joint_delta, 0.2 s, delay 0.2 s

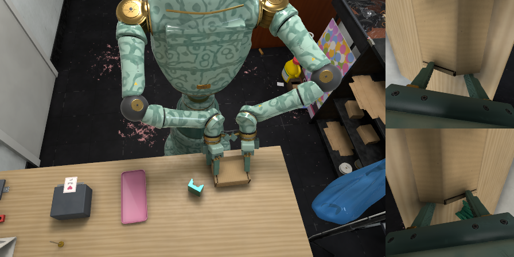R joints 71 9 -110 93 57 -92 28, 456 2 42, 56 -2 -82, 81 23 54, 65. L joints 83 30 -125 110 47 -76 28, 455 145 42, 56 2 -83, -81 23 -54, 65. Torso joints 422. Base. Camera 835 -124 1046, -49 6 -87, 11 99 0

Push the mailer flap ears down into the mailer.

R493495496492479502511499 L488496502494479491518499 B500500500
